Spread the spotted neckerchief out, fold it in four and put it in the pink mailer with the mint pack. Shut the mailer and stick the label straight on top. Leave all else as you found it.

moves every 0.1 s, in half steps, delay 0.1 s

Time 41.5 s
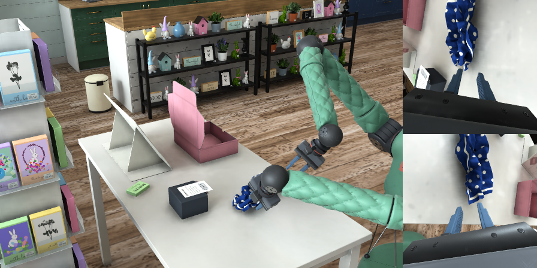C525 R582720626441579514433441545034e620621732 L540720575480579558551559437034e669687499

hold
R500502500500500500494 L498500501497502499494
R496512501503500501500e467528490 L492510509489504493500
R490524503504502505500e448548489 L485520519481506485500
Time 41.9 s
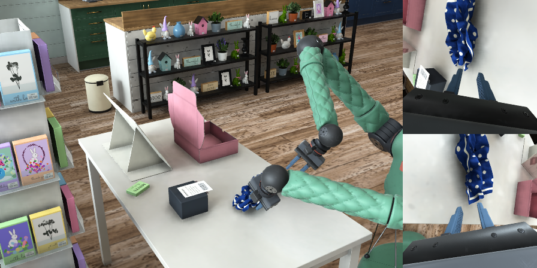C525 R582720626441579514433441545034e620621732 L540720575481580558550558436030e669687499

R485532507504502507500e442556489 L482524523475508483500
R485532507504502507500e444556491 L482524523475508483500
R481532506e456546489 L488530521481506485500
R477534507501500504500e467536490 L494536521487504492500
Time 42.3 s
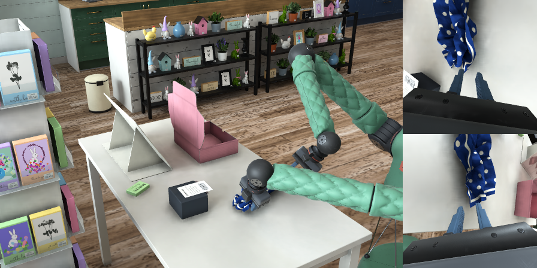C525 R579727626438576518436437544028e610631731 L536726579494589545553541425028e659682512

R479530507e463546497 L499534515
R483522506e458558507 L502528512
R490512503e468546504 L502516506
hold
